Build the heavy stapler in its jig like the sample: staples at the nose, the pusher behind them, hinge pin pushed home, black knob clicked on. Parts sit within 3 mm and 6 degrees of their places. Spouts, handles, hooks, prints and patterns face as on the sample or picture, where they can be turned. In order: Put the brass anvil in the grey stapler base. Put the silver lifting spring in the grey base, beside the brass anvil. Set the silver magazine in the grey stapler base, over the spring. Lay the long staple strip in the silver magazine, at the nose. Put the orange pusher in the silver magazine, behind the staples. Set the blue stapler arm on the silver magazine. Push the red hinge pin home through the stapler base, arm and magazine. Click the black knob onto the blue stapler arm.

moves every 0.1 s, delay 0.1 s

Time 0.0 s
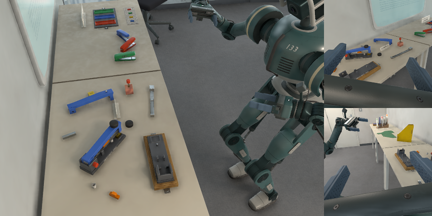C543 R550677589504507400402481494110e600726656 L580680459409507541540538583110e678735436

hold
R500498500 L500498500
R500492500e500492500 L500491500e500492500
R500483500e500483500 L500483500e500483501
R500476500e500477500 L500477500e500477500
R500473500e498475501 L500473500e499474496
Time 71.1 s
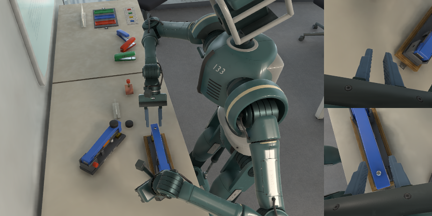C543 R491726472503582443400500494039e492675578 L483724397460579546576500565021e575702354

R486492550499508500500
R485492550499508500500
R485494550499509500500
R485495551499509500500
R486496552499508500500
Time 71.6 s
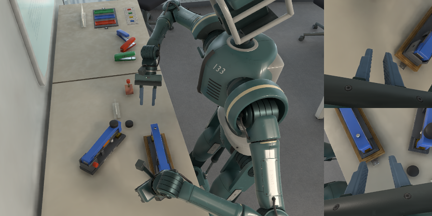C543 R484722498494581441401500510039e516665599 L483724397460579546576500565021e575702354

R486496551499508500500
R485497551500509500500
R485499551500509500500
R486503549499508500500
R488506543499507500500
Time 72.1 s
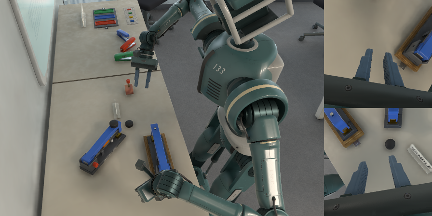C543 R476720525485580442403500526039e538656607 L483724397460579546576500565021e575702354

R491510531500505500500
R495512519500503501500
R498509509
hold
hold
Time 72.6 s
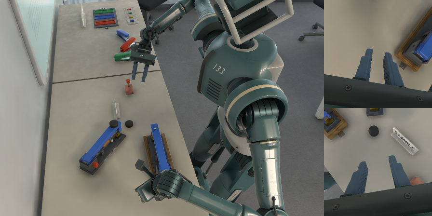C543 R472725540479579442406500533039e544653607 L483724397460579546576500565021e575702354

hold
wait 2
B499498500
B498494500
B497490500
B495485500
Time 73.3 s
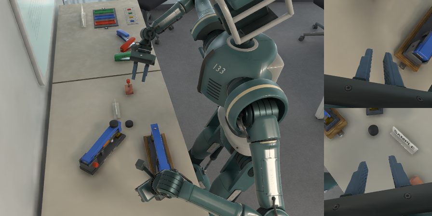C543 R472725540479579442406500533039e544653608 L483724398460579546576500565021e575702355

B494481500
B492477501
B491475501
B490472501
B489469500
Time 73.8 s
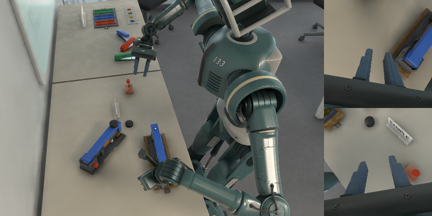C543 R474725551480579442406500533039e545653619 L485724409460579546576500565021e577702366

B489466500
B488463500
B487462501
B487461501
B487461501
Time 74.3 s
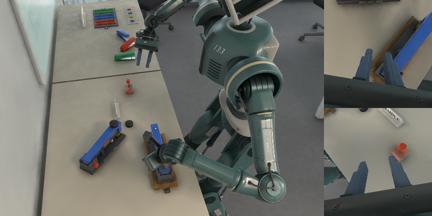C543 R476725570480579442406500533039e548653638 L488724428460579546576500565021e580702385

B487460501
B487461501
B487462500
B487464500
B488465501
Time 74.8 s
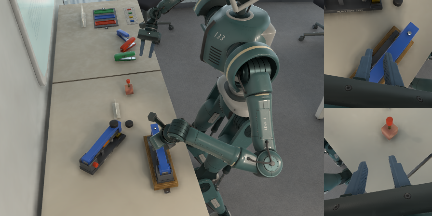C543 R479725591480579442405500533039e550653659 L491724449460579546576500565021e583702406

B489466501
B489469501
B490472500
B492476500
B493479500
